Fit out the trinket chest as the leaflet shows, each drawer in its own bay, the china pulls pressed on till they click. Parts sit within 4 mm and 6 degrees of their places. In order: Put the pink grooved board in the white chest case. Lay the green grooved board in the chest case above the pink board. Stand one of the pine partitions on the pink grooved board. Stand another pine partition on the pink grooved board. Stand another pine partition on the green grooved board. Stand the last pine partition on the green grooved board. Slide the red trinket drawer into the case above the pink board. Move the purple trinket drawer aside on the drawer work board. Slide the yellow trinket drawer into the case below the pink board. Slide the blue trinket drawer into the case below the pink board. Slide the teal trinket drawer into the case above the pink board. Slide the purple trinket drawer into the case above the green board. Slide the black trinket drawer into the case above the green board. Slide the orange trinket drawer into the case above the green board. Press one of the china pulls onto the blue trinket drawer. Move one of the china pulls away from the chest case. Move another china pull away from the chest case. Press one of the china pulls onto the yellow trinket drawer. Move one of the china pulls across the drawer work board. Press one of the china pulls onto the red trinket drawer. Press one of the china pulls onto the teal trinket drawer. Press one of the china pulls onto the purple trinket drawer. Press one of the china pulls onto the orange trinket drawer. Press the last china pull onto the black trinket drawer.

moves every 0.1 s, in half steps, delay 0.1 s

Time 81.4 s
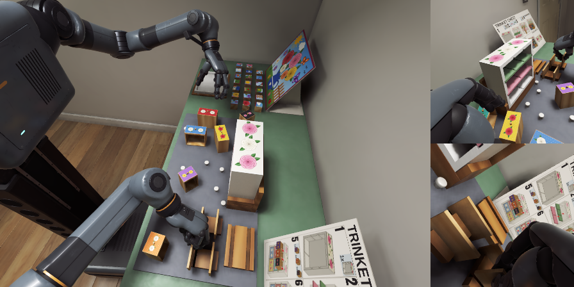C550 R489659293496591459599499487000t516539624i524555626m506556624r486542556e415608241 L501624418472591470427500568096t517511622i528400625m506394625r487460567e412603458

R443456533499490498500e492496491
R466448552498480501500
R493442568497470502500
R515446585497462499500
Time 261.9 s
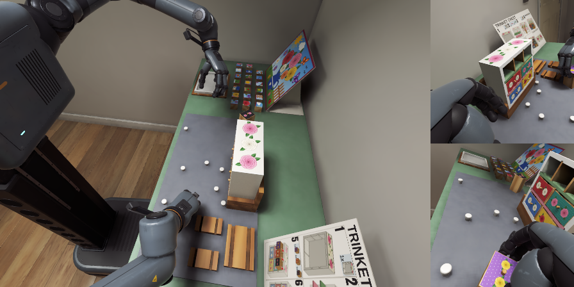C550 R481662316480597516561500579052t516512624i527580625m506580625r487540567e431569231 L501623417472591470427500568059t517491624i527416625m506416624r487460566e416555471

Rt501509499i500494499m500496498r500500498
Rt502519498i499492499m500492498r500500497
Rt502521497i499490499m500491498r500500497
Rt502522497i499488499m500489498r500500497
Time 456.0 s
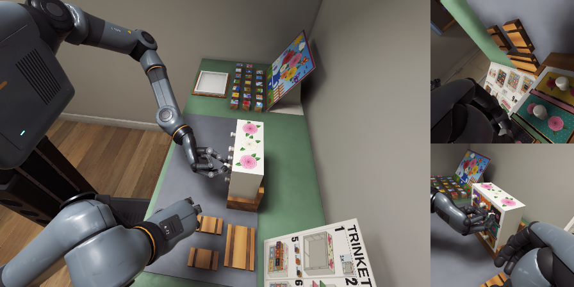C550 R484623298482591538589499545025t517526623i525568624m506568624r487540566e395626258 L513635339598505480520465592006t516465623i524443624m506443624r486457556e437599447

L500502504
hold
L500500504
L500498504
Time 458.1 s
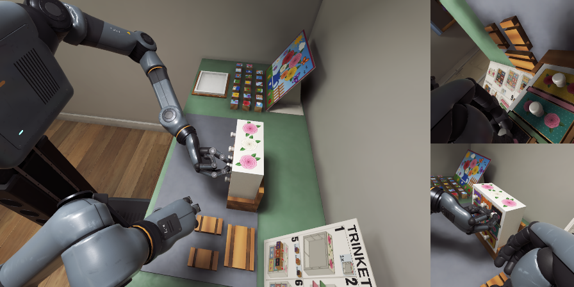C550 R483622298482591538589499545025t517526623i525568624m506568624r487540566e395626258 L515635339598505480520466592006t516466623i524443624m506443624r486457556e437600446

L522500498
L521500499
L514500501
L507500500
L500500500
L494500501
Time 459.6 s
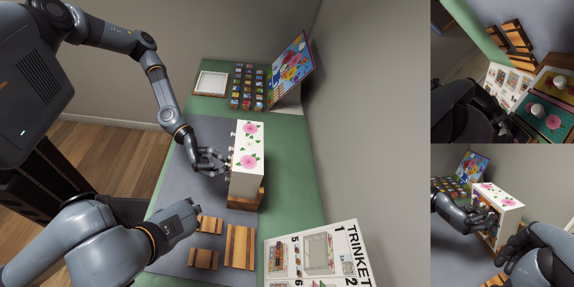C550 R484623298482591538589499545025t517526623i525568624m506568624r487540566e395626258 L514634339598505480520465592006t517465623i524443625m506443624r486457556e436599446

L506500499
hold
hold
hold
hold
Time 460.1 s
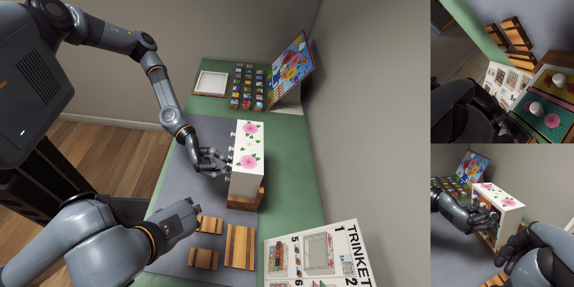C550 R484623298482591538589499545025t517526623i525568624m506568624r487540566e395626258 L515634339598505480520465592008t517466623i525442625m506442624r486457556e437599446

Lt502483494i499509497m500508496
Lt500499500i500501500m500501500
Lt500501500i500499500m500499500
Lt500501500i500499500m500499500
Lt500501499i500498499m500498499
Lt500502500i500498500m500497500
Lt500507500i501492500m500492500r500501504
Lt500507501m500492500r500501505
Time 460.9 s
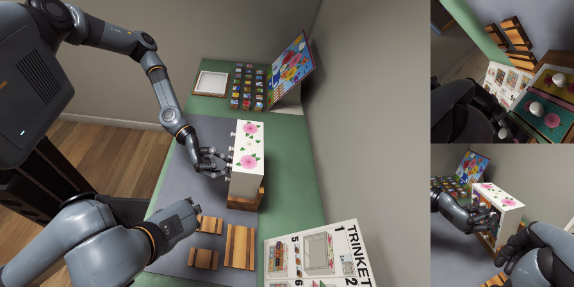C550 R484623298482591538589499545025t517526623i525568624m506568624r487540566e395626258 L515634339598505480520465592014t517469623i525439625m506439624r486457557e437599446

Lt500504501i500495500m500495500r500501505
Lm500499500r500501505
Lt500499500r500501505
Lr500501504
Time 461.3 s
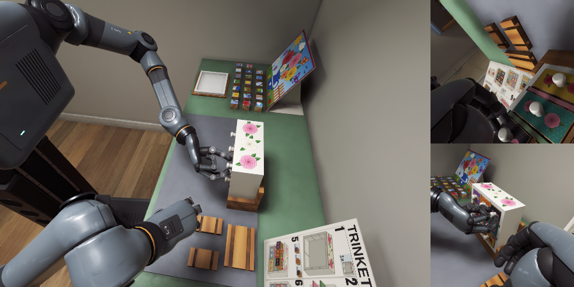C550 R484623298482591538589499545025t517526623i525568624m506568624r487540566e395626258 L515634339598505480520465592026t517475624i525432625m506433624r487459563e437599446

hold
hold
L483502506499500503500t500506500i501495500m500494500
L465508512499500506500t500508500i501493500m500492500
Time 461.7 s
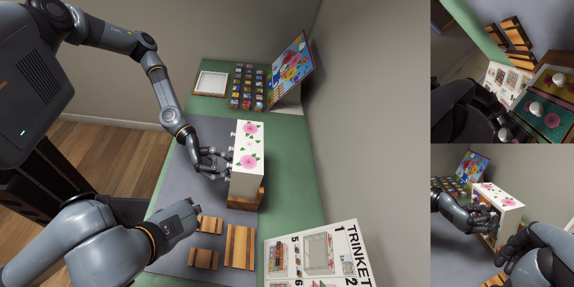C550 R484623298482591538589499545025t517526623i525568624m506568624r487540566e395626258 L514635339598506480520466592027t517475624i525431625m506432624r487460566e436599447

L453520527497498511500
L446534543494498520500
L447550559490498530500
L452558574488496538500
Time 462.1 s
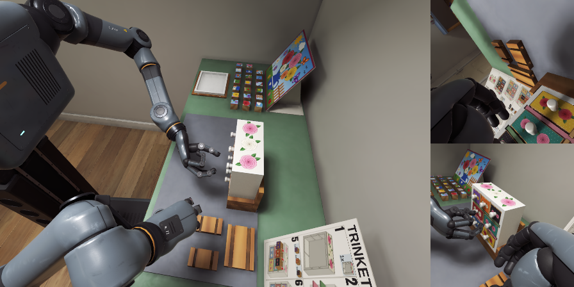C550 R484623298482591538589499545025t517526623i525568624m506568624r487540566e395626258 L503643348596520481524473593040t517481623i526425625m506425624r487460566e426599454

L459554586488494545500
L464544595490492548500
L472530604491490550500
L482512608489488551500
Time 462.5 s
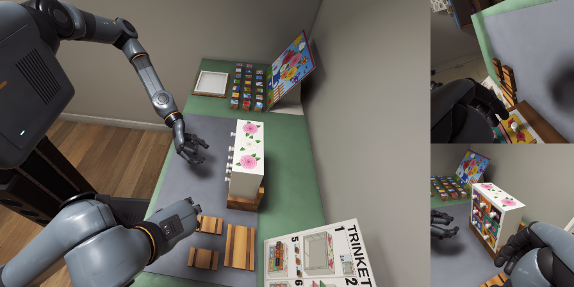C550 R484623298482591538589499545025t517526623i525568624m506568624r487540566e395626258 L494653369584551484525490596040t517482623i526425625m506425624r487460566e413591465

L493490607489484551500
L505470603490478553500
L513456593492474552500
L519446584491472550500e512400509
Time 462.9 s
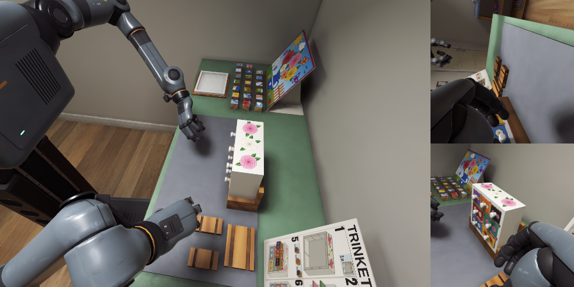C550 R484623298482591538589499545025t517526623i525568624m506568624r487540566e395626258 L493649392560579490511505599040t517482623i526425625m506425624r487460566e412569471

L522442573491468550500e507418503
L523444564492466547500
L522446555491464546500
L521450546489464547500
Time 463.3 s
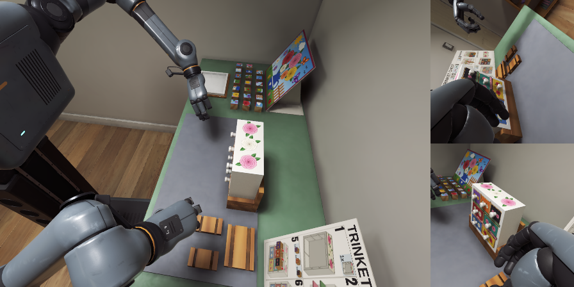C550 R484623298482591538589499545025t517526623i525568624m506568624r487540566e395626258 L497637406530595495482511598040t517482623i526425625m506425624r487460566e414554471

L518456536488464545500
L517462532485462544500
L515468528485462544500
L512472523484464543500
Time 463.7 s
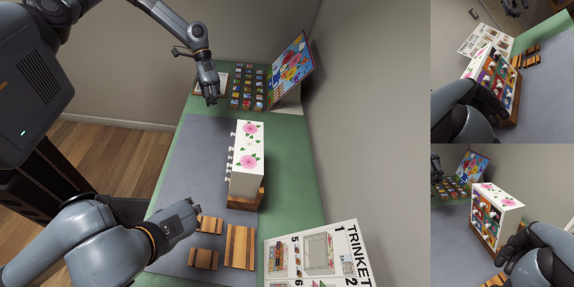C550 R484623298482591538589499545025t517526623i525568624m506568624r487540566e395626258 L500628414499599489453509588040t517482623i526425625m506425624r487460566e416551470

L508478521483464541500
L507482519482466539500
L505486516485472533500
L504492510489478523500
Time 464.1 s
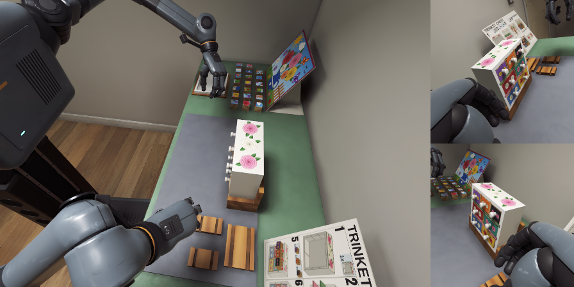C550 R484623298482591538589499545025t517526623i525568624m506568624r487540566e395626258 L500624417475593473431502572040t517482623i526425625m506425624r487460566e418552470

L502496503494488513500
hold
L500498500500500500500
L500500500
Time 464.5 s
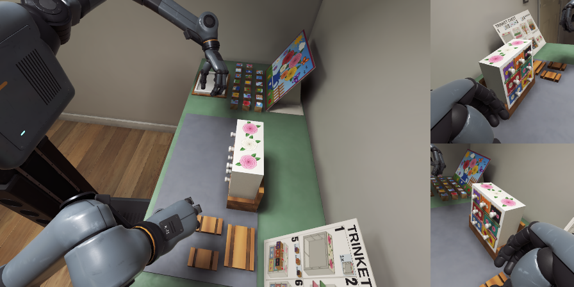C550 R484623298482591538589499545025t517526623i525568624m506568624r487540566e395626258 L501623418471591469427500568040t517482623i526425625m506425624r487460566e419552470

hold
hold
hold
hold
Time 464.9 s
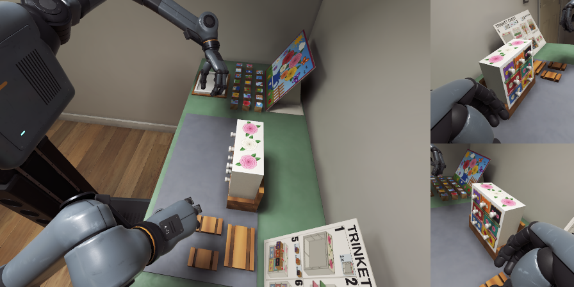C550 R484623298482591538589499545025t517526623i525568624m506568624r487540566e395626258 L501623418471591469427500568040t517482623i526425625m506425624r487460566e419552470

hold
hold
hold
hold
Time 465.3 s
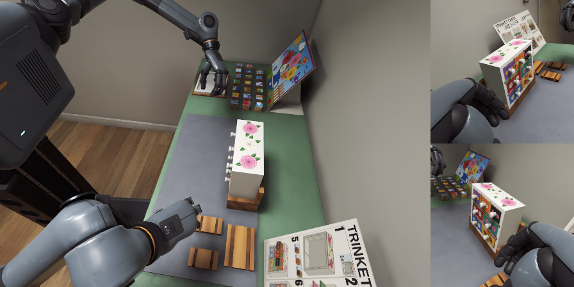C550 R484623298482591538589499545025t517526623i525568624m506568624r487540566e395626258 L501623418471591469427500568040t517482623i526425625m506425624r487460566e419552470

done
